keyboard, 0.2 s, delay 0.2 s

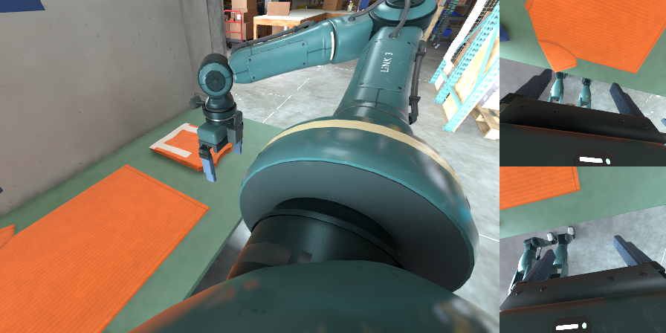R -61 323 375, 0 100 0, 47 0 88, 110. L -396 205 133, 0 100 0, 47 0 88, 110. Base. Head -62 42. Camera 1407, 0 67 74, 100 0 0

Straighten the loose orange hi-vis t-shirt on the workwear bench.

B 3 -13 -0.4
